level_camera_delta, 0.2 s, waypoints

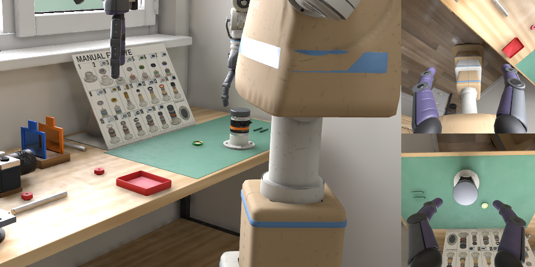R 124 398 1861, 0 100 0, -65 0 -76, 100, tips 0 -59 146, 0 58 147. L -149 194 1185, 0 100 0, -5 0 100, 126, tips 0 75 146, 0 -74 147. Base. Camera 546, 1 26 96, 100 -3 0

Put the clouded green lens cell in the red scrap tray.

R473497500500487500485t500505500i500489500 L500500500500500500500 B500500500
